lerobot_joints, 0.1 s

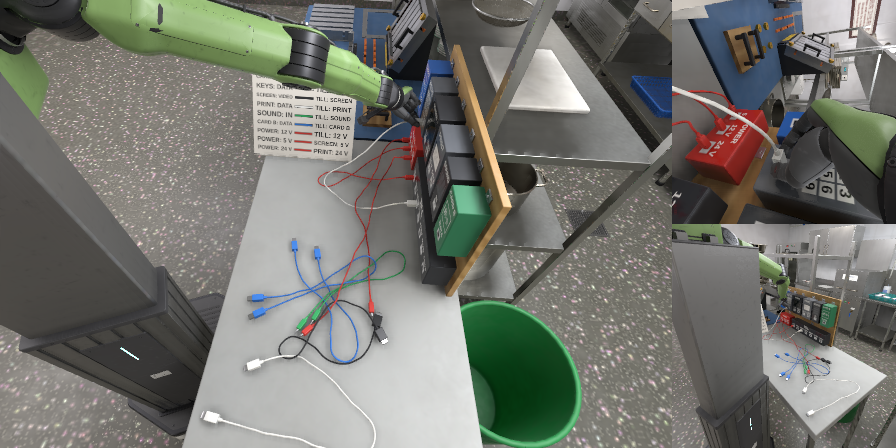R joints -34 70 45 -9 49, 184 -860 1025, -28 -68 -68, 93 -37 -1, 5, tips 17 33 124, 16 62 125, 7 45 62, -10 43 56. Torso joints 900. Base. Camera -541 -357 1628, 57 -21 -79, -32 -95 2
{"j1.pos": -33.7, "j2.pos": 70.4, "j3.pos": 44.7, "j4.pos": -8.9, "j5.pos": 49.0, "grip.pos": 6, "thumb_x.pos": 17.0, "thumb_y.pos": 33.4, "thumb_z.pos": 123.8, "index_x.pos": 16.3, "index_y.pos": 62.3, "index_z.pos": 125.5, "middle_x.pos": 6.7, "middle_y.pos": 45.2, "middle_z.pos": 62.3, "ring_x.pos": -9.9, "ring_y.pos": 42.8, "ring_z.pos": 55.8, "t1.pos": 900.2, "forward.pos": 0.0, "left.pos": 0.0, "turn_left.pos": 0.0}

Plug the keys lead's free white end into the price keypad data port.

{"j1.pos": -34.9, "j2.pos": 70.9, "j3.pos": 45.8, "j4.pos": -9.3, "j5.pos": 50.7, "grip.pos": 9, "thumb_x.pos": 18.2, "thumb_y.pos": 30.6, "thumb_z.pos": 123.8, "index_x.pos": 17.2, "index_y.pos": 65.3, "index_z.pos": 125.5, "middle_x.pos": 6.7, "middle_y.pos": 45.3, "middle_z.pos": 62.2, "ring_x.pos": -9.9, "ring_y.pos": 42.8, "ring_z.pos": 55.7, "t1.pos": 900.0, "forward.pos": 0.0, "left.pos": 0.0, "turn_left.pos": 0.0}
